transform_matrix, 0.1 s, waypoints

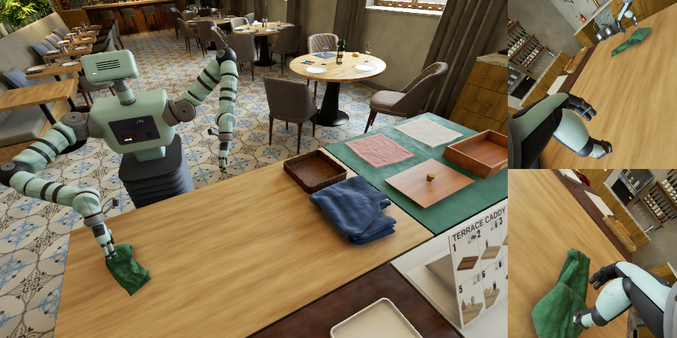R 554 -108 84, -5 -2 -100, 97 22 -5, 52, tips 12 7 105, 18 72 105, 3 71 105. L 325 361 181, 0 0 -100, -96 29 0, 48, tips 12 -9 105, 18 -70 105, 4 -70 105. Base. Camera 1218 313 853, -77 16 -62, 25 97 -6
right matrix: -0.224 0.973 -0.051 0.554 0.975 0.223 -0.018 -0.108 -0.007 -0.054 -0.999 0.084; gripper: 0.052; thumb: 0.012 0.007 0.105; index: 0.018 0.072 0.105; middle: 0.003 0.071 0.105
left matrix: -0.294 -0.956 -0.003 0.325 -0.956 0.294 -0.003 0.361 0.003 0.002 -1.000 0.181; gripper: 0.048; thumb: 0.012 -0.009 0.105; index: 0.018 -0.070 0.105; middle: 0.004 -0.070 0.105
base: 0.000 0.000 0.000

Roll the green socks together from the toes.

right matrix: -0.211 0.977 -0.005 0.546 0.977 0.211 -0.005 -0.109 -0.004 -0.006 -1.000 0.083; gripper: 0.056; thumb: 0.013 0.005 0.105; index: 0.018 0.074 0.105; middle: 0.003 0.074 0.105
left matrix: -0.298 -0.955 0.001 0.325 -0.955 0.298 -0.003 0.361 0.002 -0.001 -1.000 0.181; gripper: 0.049; middle: 0.004 -0.069 0.105
